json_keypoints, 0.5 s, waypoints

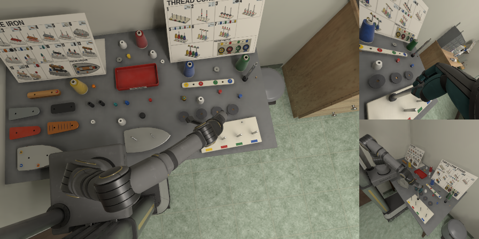R 203 -484 170, -1 1 -100, 56 -83 -2, 4, tips 12 31 103, 17 46 104, 3 49 105. Base. Camera 48 -311 1095, 19 -3 -98, -15 -99 0
{"arm": {"points": [204.2, -485.8, 289.5, 196.5, -474.3, 169.7, 210.1, -494.1, 169.4], "thumb": [11.8, 31.0, 103.3], "index": [17.4, 45.8, 104.3], "middle": [3.3, 49.3, 104.5]}, "base": [0.0, 0.0, 0.000]}

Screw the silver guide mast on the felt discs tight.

{"arm": {"points": [201.8, -488.0, 291.5, 206.6, -478.2, 171.6, 197.5, -496.0, 171.4], "thumb": [15.2, 45.2, 98.1], "index": [16.6, 37.4, 100.9], "middle": [3.5, 42.5, 101.9]}, "base": [-0.1, 0.2, 0.000]}
